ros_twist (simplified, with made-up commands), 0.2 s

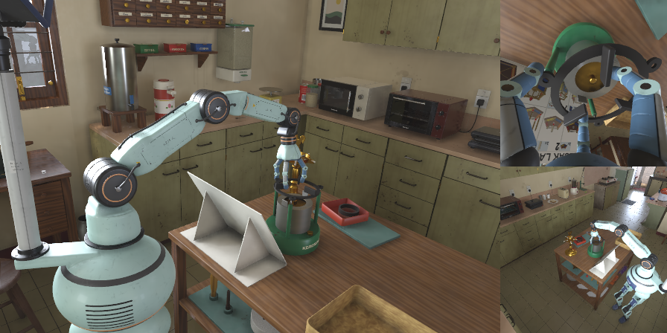R 243 -622 247, -16 -7 -99, -87 -47 17, 103, tips 0 -72 146, 45 20 148, -49 28 148. Base. Camera -1019 -162 846, 90 -21 -38, -21 -98 5

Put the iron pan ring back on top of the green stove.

twist: {linear: {x: 0.004, y: -0.005, z: -0.031}, angular: {x: -0.04, y: 0.00, z: -0.10}}
gripper: {position: 0.088}
thumb: {thumb_x: 0.000, thumb_y: 0.000, thumb_z: 0.000}
index: {index_x: 0.000, index_y: 0.000, index_z: 0.000}
middle: {middle_x: 0.000, middle_y: 0.000, middle_z: 0.000}
cmd_vel: {linear: {x: 0.000, y: 0.000}, angular: {z: 0.00}}
